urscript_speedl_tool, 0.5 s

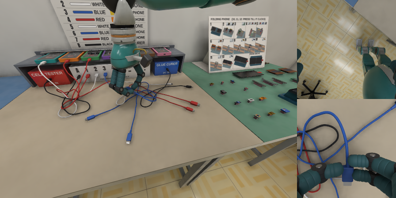R -58 191 277, 1 100 0, -61 0 -79, 8, tips 0 -12 129, 12 10 129, -12 15 131. L -401 -235 -157, 0 100 0, 70 0 72, 126, tips 0 75 145, 12 -74 147, -12 -74 147. Base. Head -46 39. Camera 255, 0 63 78, 100 0 0

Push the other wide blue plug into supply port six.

speedl(in_tool([-0.092, -0.076, -0.068, 0.01, -0.02, 0.88]), a=5) # right
rq_move(255) # right
set_thumb([0.000, 0.002, 0.000]) # right
set_index([0.000, -0.002, 0.000]) # right
set_middle([0.000, 0.000, 0.000]) # right
speedl(in_tool([0.000, 0.000, 0.000, 0.00, 0.00, 0.00]), a=5) # left
rq_move(0) # left
set_thumb([0.000, 0.000, 0.000]) # left
set_index([0.000, 0.000, 0.000]) # left
set_middle([0.000, 0.000, 0.000]) # left
set_base([0.000, 0.000, 0.000])
set_head([0.00, 0.00])
